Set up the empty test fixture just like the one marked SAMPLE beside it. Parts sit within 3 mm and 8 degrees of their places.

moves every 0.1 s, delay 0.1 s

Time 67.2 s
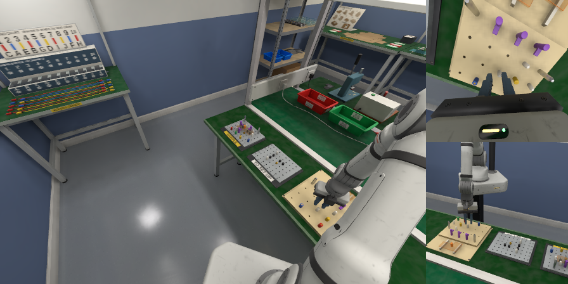C546 R620687334500600500588500452021e594544305

R501504497
R501503499
hold
hold
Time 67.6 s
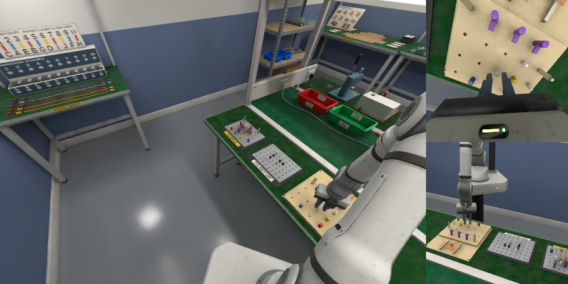C546 R620688333500600500588500452021e595544305

hold
R499501500
R499504500
R500508500
R500510500
R500511500
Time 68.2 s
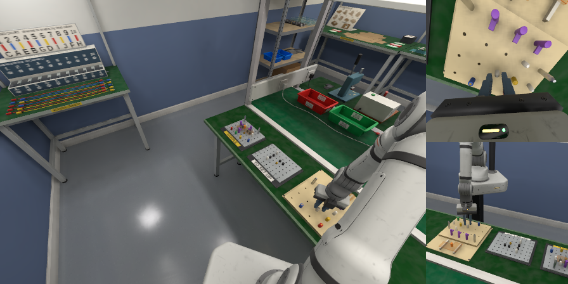C546 R620690333500600500588500452021e596546307

R500510500
R500507500
R500504500
hold
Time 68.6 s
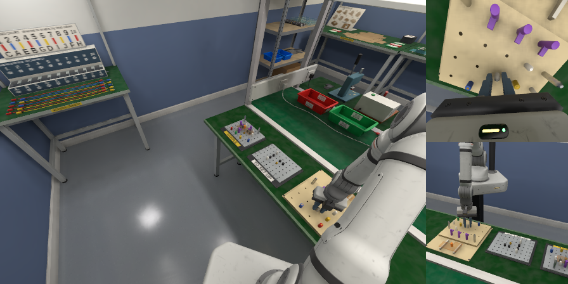C546 R620694333500600500588500452021e597549308

hold
R500500500500500500479
hold
hold
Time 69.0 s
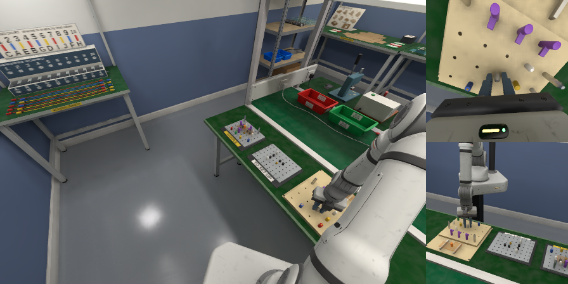C546 R620694333500600500588500452013e597549309

hold
hold
hold
R500497499
R500494499
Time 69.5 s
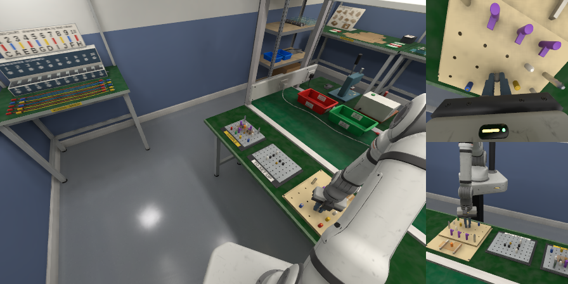C546 R620694333500600500588500452011e597549308

R500489500
R500486502
R498484508
R496485515
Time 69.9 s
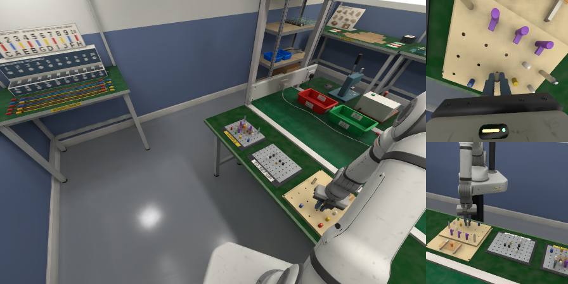C546 R620689335500600500588500452011e594545306

R494490527
R492495538
R490499546
R489500549
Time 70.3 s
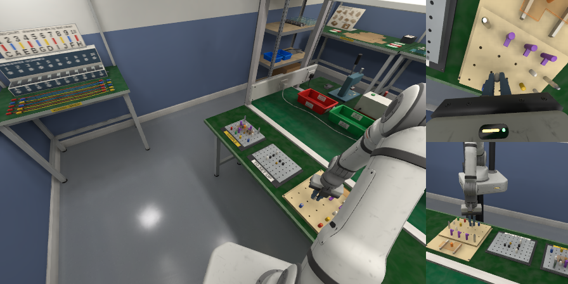C546 R616686348500600500588500452011e590546312

R489500550
R489500550
R489500550
R489500550
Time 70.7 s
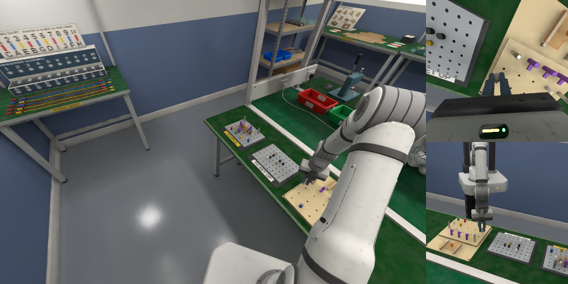C546 R612686368500600500588500452011e585552321

R489499550
R489500550
R490501549
R490503547
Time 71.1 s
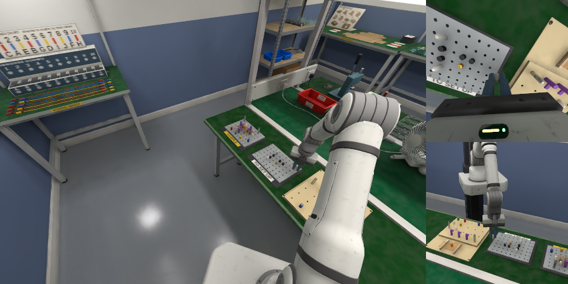C546 R608686389500600500588500452011e581561329

R492505539
R493507528
R496508516
R498507507
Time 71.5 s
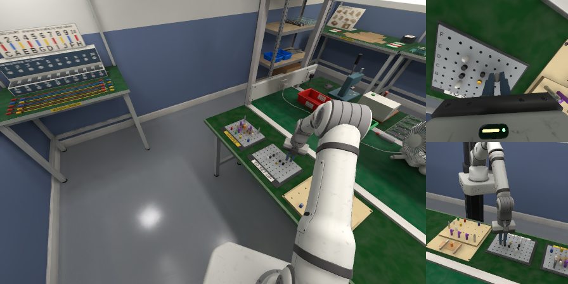C546 R605689401500600500588500452011e579569335

R500505502
R501502501
hold
hold
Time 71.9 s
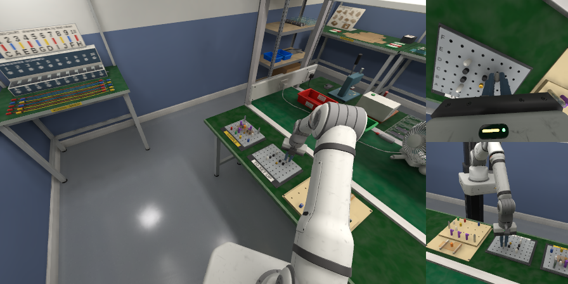C546 R605690402500600500588500452011e579571336

R500500499
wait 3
R500501499
R500503499
R500505499
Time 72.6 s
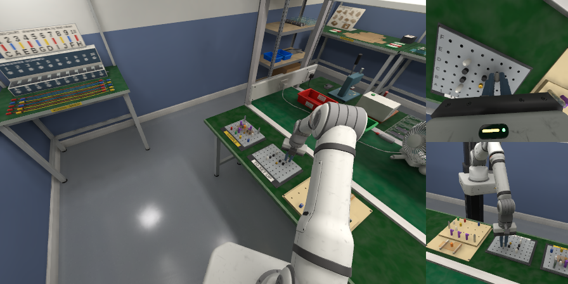C546 R605691401500600500588500452011e579571336

R499505499
R499505499
R500505500
R500506500
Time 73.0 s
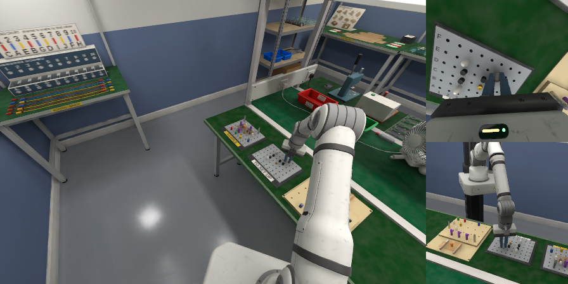C546 R605693401500600500588500452011e580572337

R500505500
hold
hold
R500500500500500500510
R500500500500500500505
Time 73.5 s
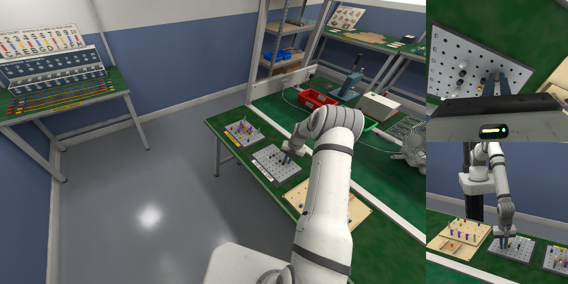C546 R605694401500600500588500452011e580573337

hold
hold
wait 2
R500497500
R500493500
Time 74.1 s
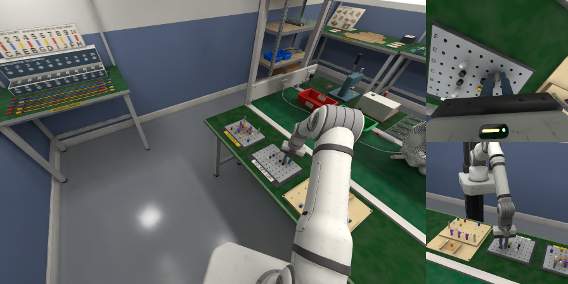C546 R605694401500600500588500452016e580573337

R500487499
R500483499
R500479499
R501478498
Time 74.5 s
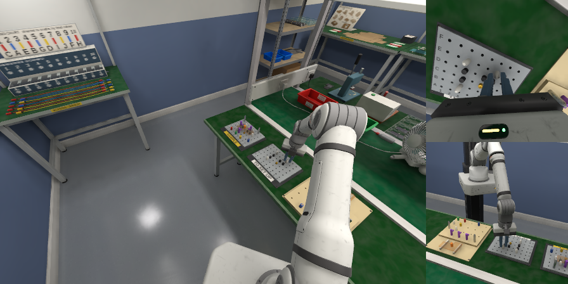C546 R605689401500600500588500452016e579569335

R504478492500499500500
R507481483500497500500
R513486471500495500500
R518491460500493500505
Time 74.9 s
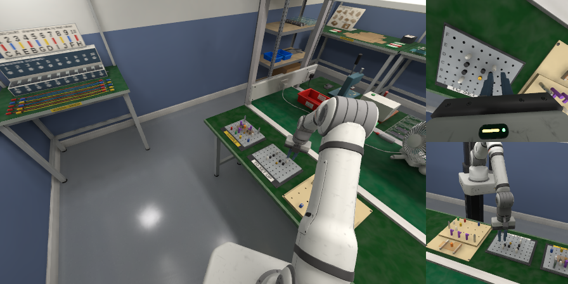C546 R607681397500600500589500454016e580561330

R522496452500492500500
R523498448500491500500
R523500447499491500500
R523500447499491500500
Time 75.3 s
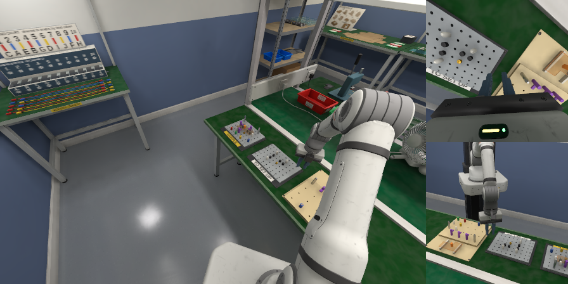C546 R616679377500600501594500465021e585552320

R523500447500491500500
R524500447500491500500
R524501447499491500500
R523503447499491500500
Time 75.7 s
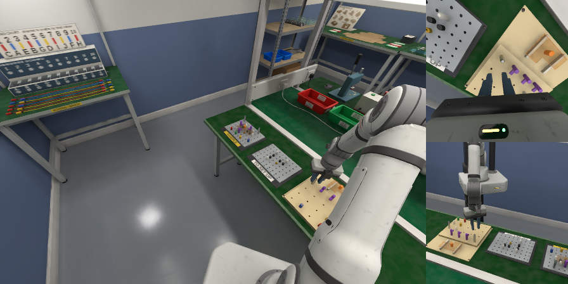C546 R625679356500600501597500477021e592546310

R523507448500491500500
R522510450500491500500
R518513459500493500500
R513514470499495500500
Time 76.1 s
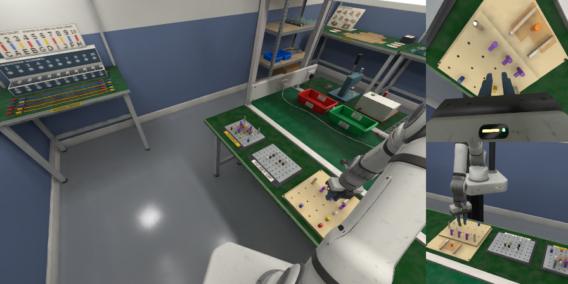C546 R634682336500600501599500489021e600545301

R508513483499497500500
R504511492
R501507498
hold
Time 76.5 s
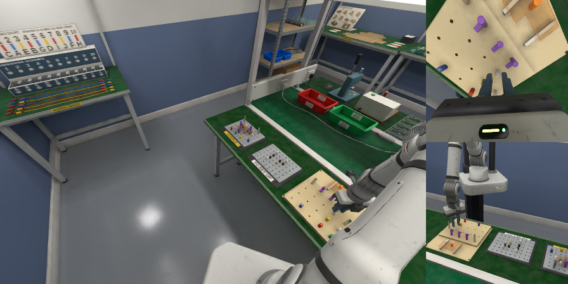C546 R637687329500600500600500493021e603547301

R500501500
hold
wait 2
R499502499
R499504499
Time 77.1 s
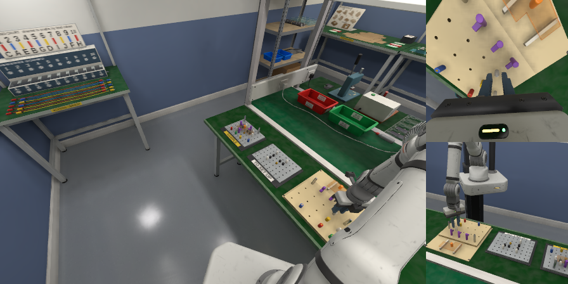C546 R637688329500600500600500493021e604548301

R499507499
R500509500
R500511500
R500510500
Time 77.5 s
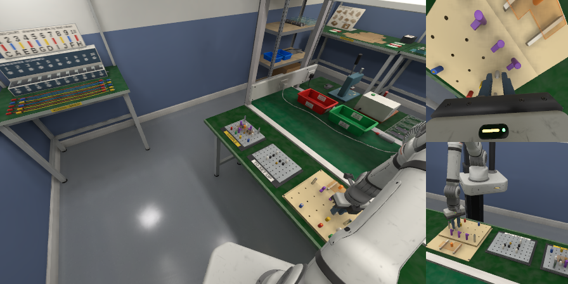C546 R637692329500600500600500493021e605550302

R500508500
R500504500
R500502500
hold
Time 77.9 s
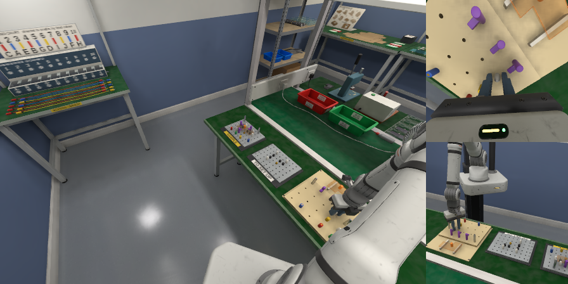C546 R637694329500600500600500493021e606552303

R500500500500499500479
hold
hold
hold
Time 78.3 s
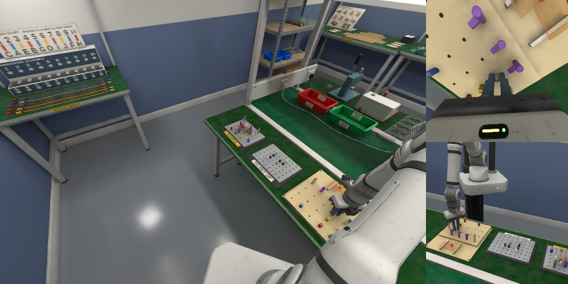C546 R637694329500600500600500494012e606552303

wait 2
R500497500
R500493500
R500487500
R499482501
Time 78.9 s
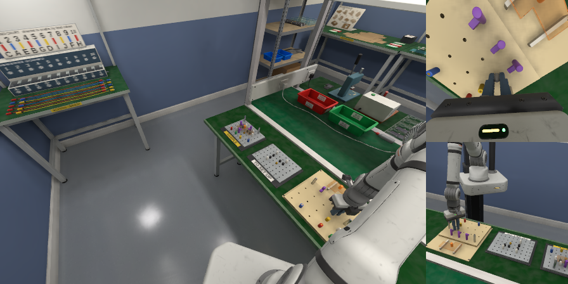C546 R637692329500600500600500494011e605550302

R495478507
R490476515
R482476527
R476477537500499500500
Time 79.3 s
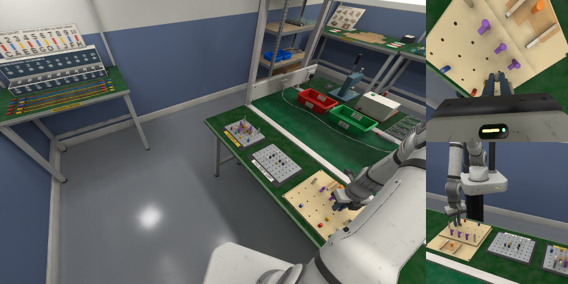C546 R634684333500600500600500493011e598544302

R471481545
R470485548500498500500
R469492549
R469496549
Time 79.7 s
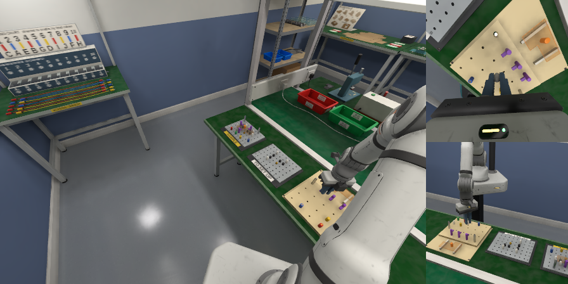C546 R623676351500600499600500496011e588543309

R468499549501499500500
R468499549501498500500
R468500549
R469500549500498500500
